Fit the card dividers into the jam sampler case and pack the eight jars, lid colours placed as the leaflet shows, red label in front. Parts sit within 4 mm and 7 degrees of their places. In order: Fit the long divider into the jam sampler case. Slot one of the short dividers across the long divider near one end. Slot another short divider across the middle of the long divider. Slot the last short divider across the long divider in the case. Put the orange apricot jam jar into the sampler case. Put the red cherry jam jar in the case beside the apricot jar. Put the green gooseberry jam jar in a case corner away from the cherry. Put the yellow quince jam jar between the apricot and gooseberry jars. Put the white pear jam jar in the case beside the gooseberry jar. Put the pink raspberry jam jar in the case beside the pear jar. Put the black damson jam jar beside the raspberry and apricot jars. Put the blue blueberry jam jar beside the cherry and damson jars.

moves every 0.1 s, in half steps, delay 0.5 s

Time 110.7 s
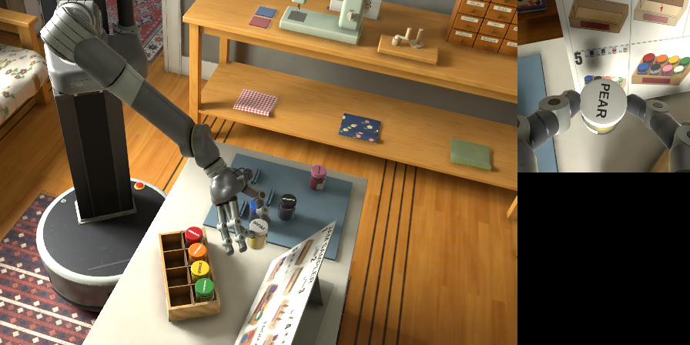C544 R522781491563565458445500417043t500465676i530600675m500531678r470598676e403672533

R418504438
R420502439500498500500
R424502444
R438504455500498500500
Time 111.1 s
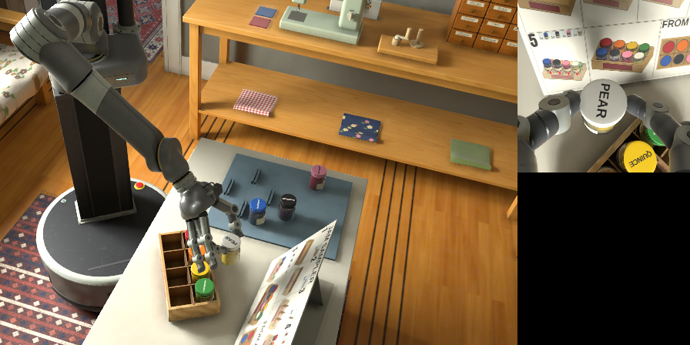C544 R504782477564566459446500416043t500465676i530600675m500531678r470598676e388673531

R456504468
R477500484
hold
R502500501
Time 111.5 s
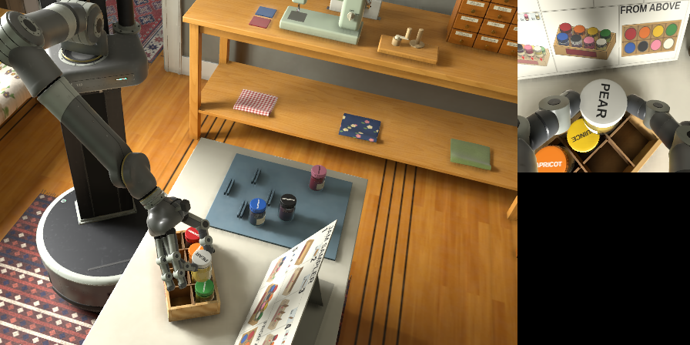C544 R486782463564565461448500415043t500465676i530600675m500531678r470598676e375676531

hold
R500506500
R500524500
R500542500
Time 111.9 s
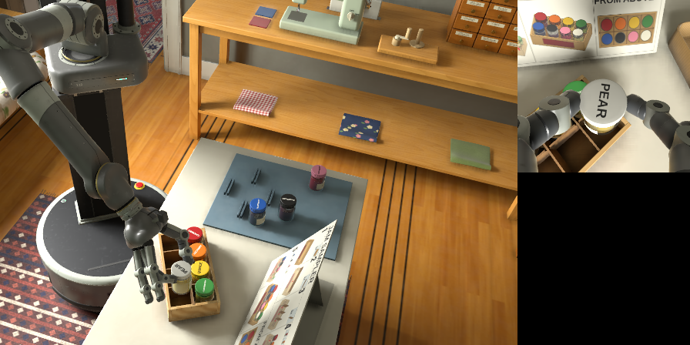C544 R478783457565565461449500414043t500465676i530600675m500531678r470598676e371677531

R500550500500498500500
R500550500
R499556502
R499560502
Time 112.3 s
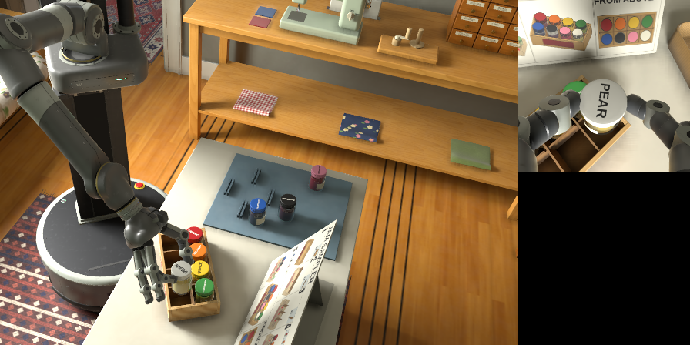C544 R478784457565565461448500414043t500465676i530600675m500531678r470598676e371679530

R500556500
R500546500
R499526502
R499508502
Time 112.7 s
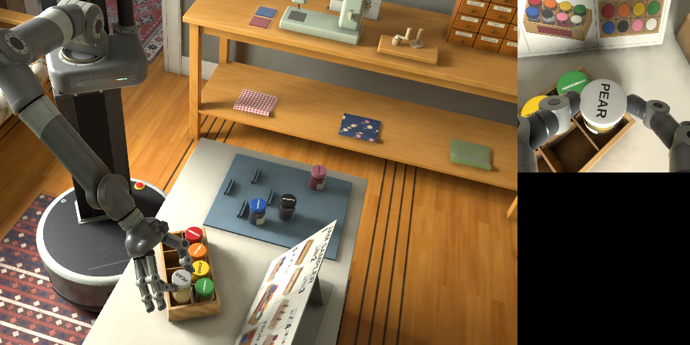C544 R479795457565566462449500414043t500465676i530600675m500531678r470598676e370690527

hold
hold
Rt500511497m500483495
Rt500504499m500494499
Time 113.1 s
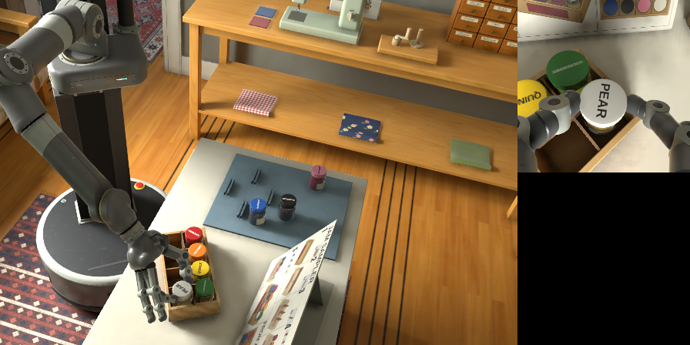C544 R479806457565566462449500414043t500465676i530600675m500531678r470598676e370699526

Rt500499500m500501500
Rt500498500m500502500
R500504500t500497500m500503500
Rt500496500m500504500
Rt500494500i500512493m500505500r500513492
Rt500496500i500518488r500519487
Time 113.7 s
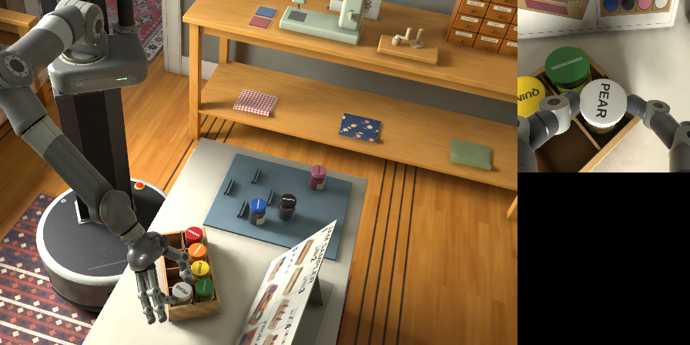C544 R478806457565565462449500414046t500464676i530600675m500533678r470598676e370699526

Ri500517488r500520487
Ri500510492r500515489
R500498500r500509493
R502476501i500506495r500504496
R506452506r500504496
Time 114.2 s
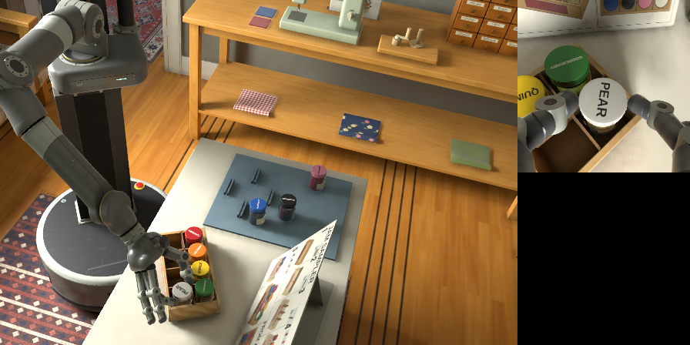C544 R478806457565566462449500414055t500460676i530606671m500538678r470604672e370699526

R524446529500498500500i500505496
R546454556500496500500i500505496r500505496
R561468570499494502500i500505496
R567480578499494502500i500505495
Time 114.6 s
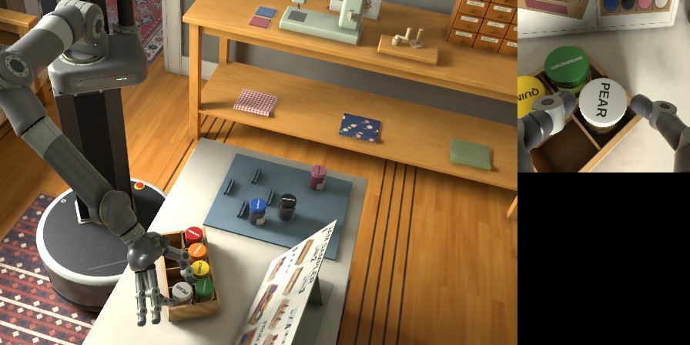C544 R478805457565566462449500414057t500458676i530616664m500539678r470621660e370697526

R569484579502494501500r500501499
R569484579500494500500i500504496e536478503
R569486579500492500500i500503497
R568488581500492500500i500503497
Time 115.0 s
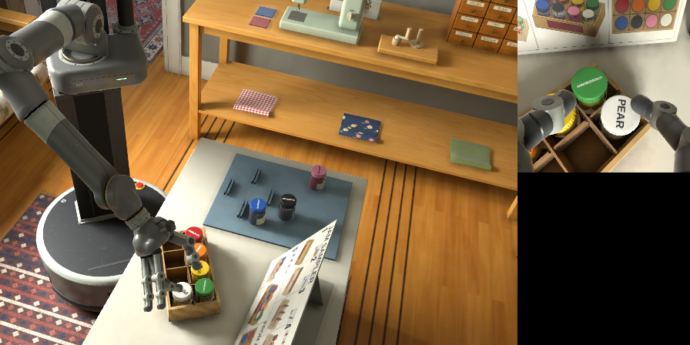C544 R485794466566565463451500413058t500458676i530620661m500539678r470623659e374686528

R569488579501494498500
R569490582501494498500i500503497
R568492581500494500500i500503497
R569492579499494502500i500503497
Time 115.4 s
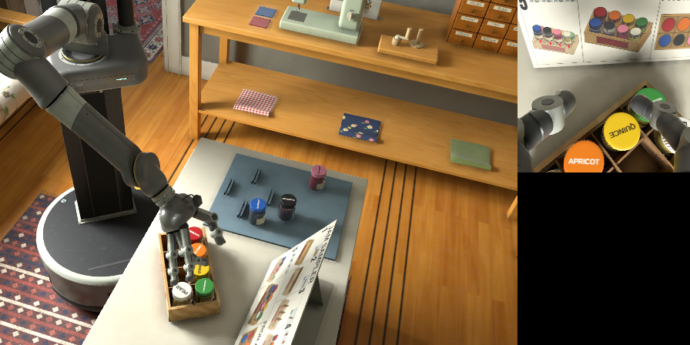C544 R500790484567566466455500411058t500458676i530620661m500539678r470625656e382681528

R570494580500492500500i500503497
R569496582500492500500
R568498581500494500500
R568500581500494500500e564500514
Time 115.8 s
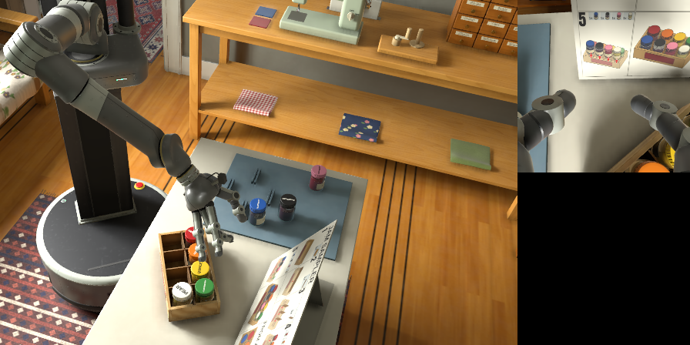C544 R515787502569565469459500409058t500458676i530618662m500539678r470625656e394679529

R569502582502494501500e566504515
R569502579500494500500e570502519
R568504581500494500500e570502524
R567506583500494500500
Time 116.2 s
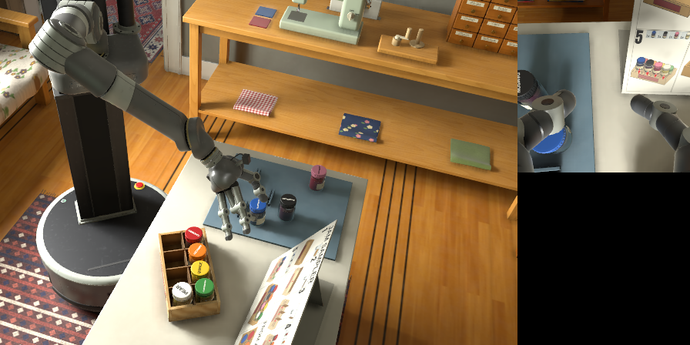C544 R531785521570566473464500407058t500458676i530616664m500539678r470625656e409677532

R568506581500494500500
R569508579500492500500
R570508580500492500500
R568510581500494500500
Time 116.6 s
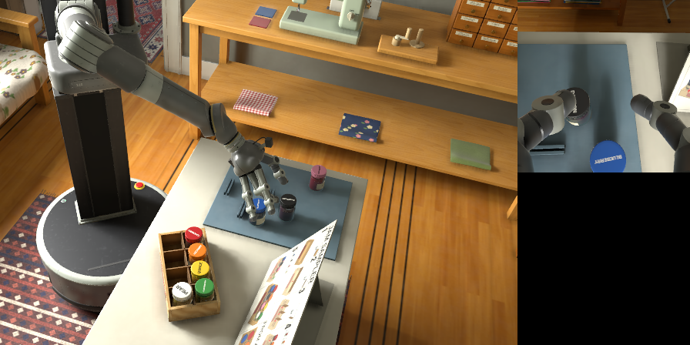C544 R546785539571566476468500405058t500458676i530616665m500539678r470625656e424679536

R566510580500494500500e563518539
R564510576498494499500
R548518560
R531526538501498498500
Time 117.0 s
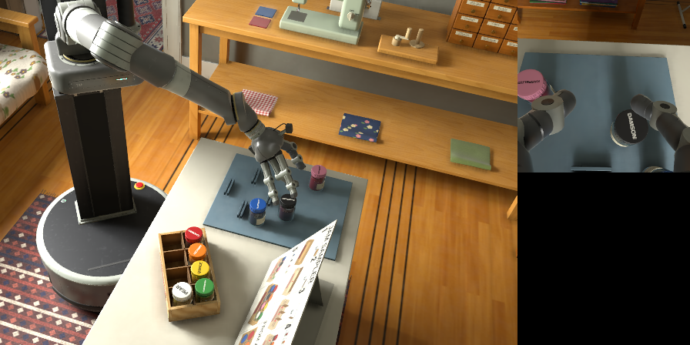C544 R561787557572566480474500404058t500458676i530616665m500539678r470625656e440682544

R513520517i500506495
hold
hold
Ri500505496
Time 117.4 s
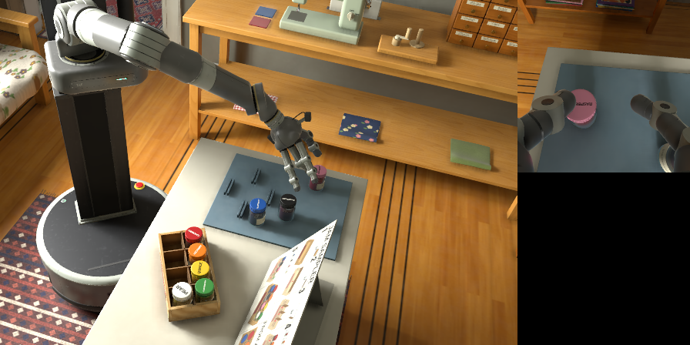C544 R575789575573566483478500402058t500458676i530616665m500539678r470625657e454687552

R500506500i500505496
R500518500i500505496
R498534499i500504496
R498544499
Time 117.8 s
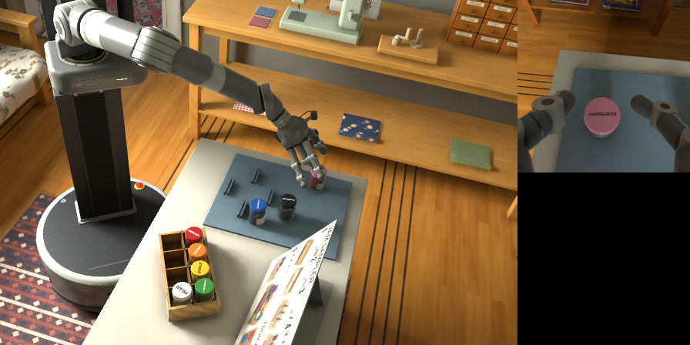C544 R578792578574566484478500402058t500458676i530618663m500539678r470625657e456689553

R500548500
R499542502500498500500
R497534501
R498520499
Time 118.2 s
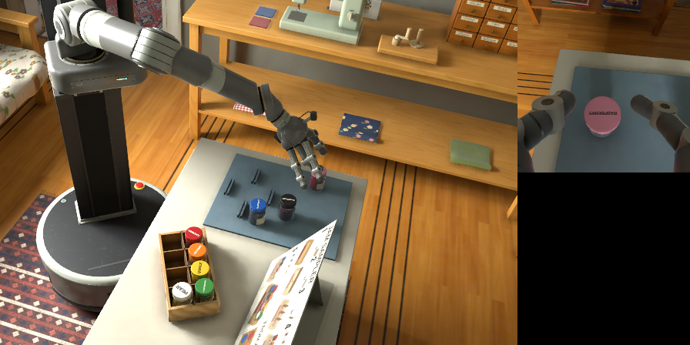C544 R578794579574566484478500402058t500458676i530622659m500539678r470625657e456693553

hold
hold
hold
hold
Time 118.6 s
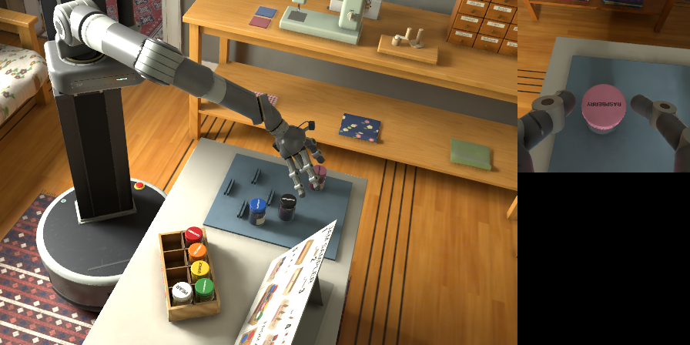C544 R578804579574566484479500402058t500458676i530624657m500539678r470625657e457700553

Rt500504500m500496500
Rm500495500
Rt500504500m500495500
Rt500504500m500495500
Rt500504500m500495500
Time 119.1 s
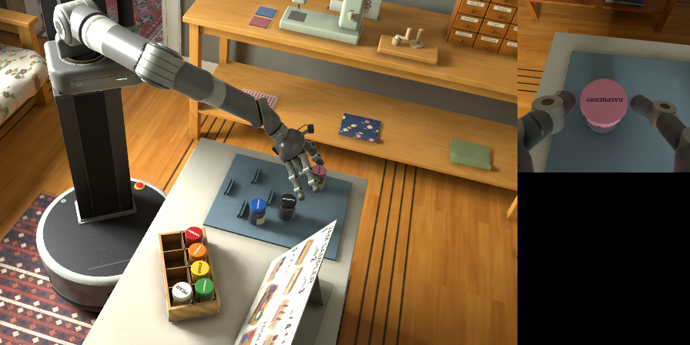C544 R578805579574566484479500402058t500458676i530624657m500539678r470625657e457700552

Rt500504500m500500499
Rt500502500m500495499r500499501
Rt500507498i500495505m500487496r500495504
Rt500512497i500493506m500478494r500493506
Rt500514496i500493506m500477493r500493506
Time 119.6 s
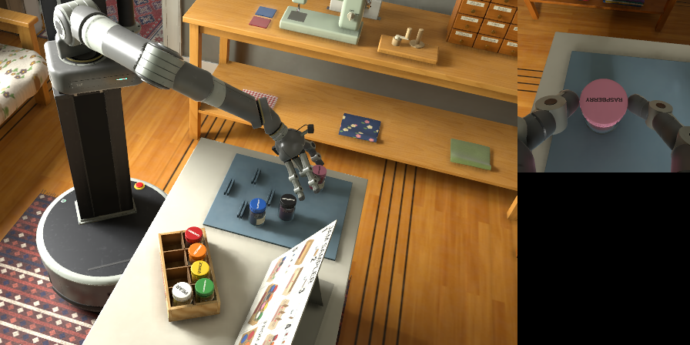C544 R578805579574566484479500402048t500463676i530624657m500534678r470625657e457700552

R500498500t500514496i500492506r500492506
R500480500i500492506r500492506e496480500
R500456500i500492506r500492506e491462499
R498430499i500492505r500492505e488434504
R495412497i500492505r500492505e485418509
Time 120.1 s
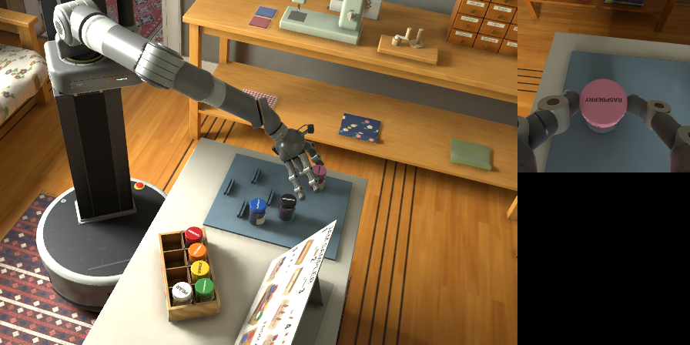C544 R578805579574566484479500402044t500464675i530620661m500532678r470620661e457700552

R483410485499502502500i500493504r500493504e470414503
R466422467500504500500i500493504r500493504e456420495
R448452447500506500500e445442478
R434484432500506500500i500495502r500495502e436466466
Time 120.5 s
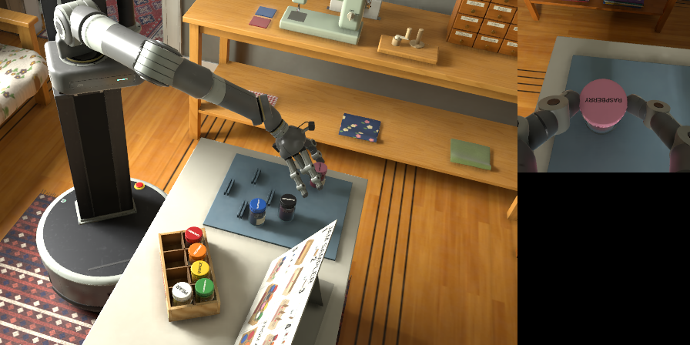C544 R578799579574566484479500402044t500465675i530611668m500532678r470611668e456693552

R428500426500506500500e432478461
R425504426500506500500i500497501r500497501e431484463
R427502427500506500500i500496502r500496502e431486467
R427504427500508500500e429486471
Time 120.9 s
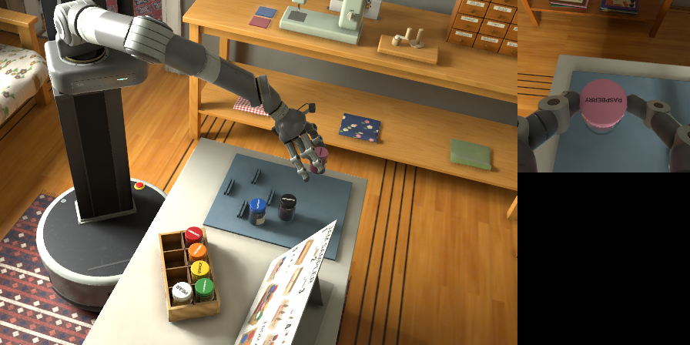C544 R572780574574565483477500403044t500465675i530602673m500532678r470602673e447678550

R429504428500508500500e430488473
R428504430500506500500
R426504429500506500500
R427504427500508500500
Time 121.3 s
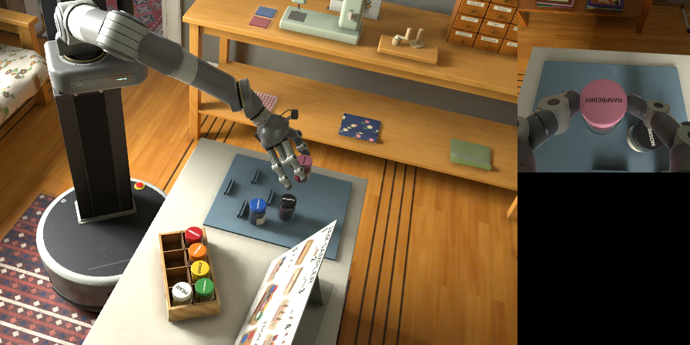C544 R557780557573566479472500404044t500465675i530597675m500532678r470597675e432675541

R428504426500508500500
R427504427500506500500
R427502427500506500500e430496492
R426504429500506500500e426494495
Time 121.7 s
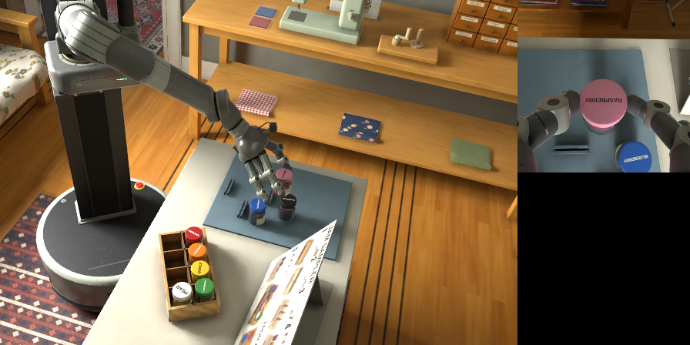C544 R541780541571565475467500405044t500465675i530594677m500532678r470594677e416674535

R428504430500506500500e433494499
R429504428500508500500e433494502
R429504428500508500500e439494505
R427504427500508500500e440494506
